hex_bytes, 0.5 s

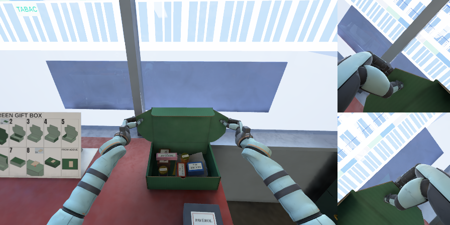R 242 375 566, -71 1 70, 70 0 71, 0, tips 12 32 104, 18 41 105, 2 42 104. L -129 375 578, 76 -1 65, 65 0 -76, 0, tips 13 -33 103, 18 -43 105, 4 -42 105. Base. Head 2 24. Camera 1408, 0 51 86, 100 0 0

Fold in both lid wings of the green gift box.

80C7FF7FD800800800FFF800800800800800800800800800812804807800800800FFF8137FC80D800800800800800800800800800800800
